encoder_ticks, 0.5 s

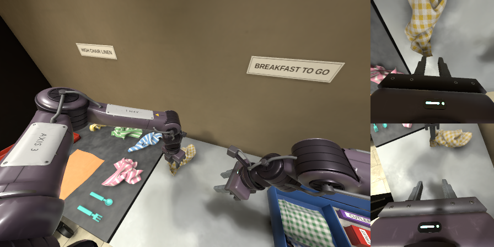R joints 111 58 -109 139 -52 -1 105, 369 -66 237, 20 46 -87, 92 -40 0, 50. L joints 102 32 -119 99 -65 6 130, 479 146 113, 1 0 -100, -45 -89 0, 30. Torso joints 767. Base. Head 12 40. Camera 139 18 688, 75 16 -64, 21 -98 0
3313,2707,812,3632,1454,2039,3245,50,3207,2410,689,3178,1306,2114,3524,30,767,0,0,2048,2184,2502

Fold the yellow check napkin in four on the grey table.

3312,2707,811,3632,1455,2037,3244,50,3170,2427,709,3177,1299,2082,3740,30,768,0,0,2048,2184,2502
